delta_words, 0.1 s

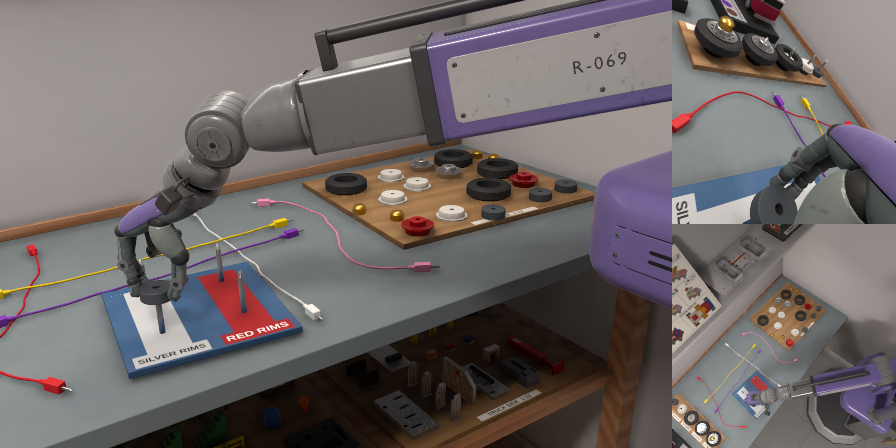R -234 371 739, 0 100 0, -91 0 41, 34, tips 15 21 122, 24 70 123, 7 70 123, -8 29 64, -17 31 57. Base. Camera 447, -1 37 93, 100 3 0

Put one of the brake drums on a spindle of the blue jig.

R down 19 close 15t501509498i499493499m500496498r500500499l501501500
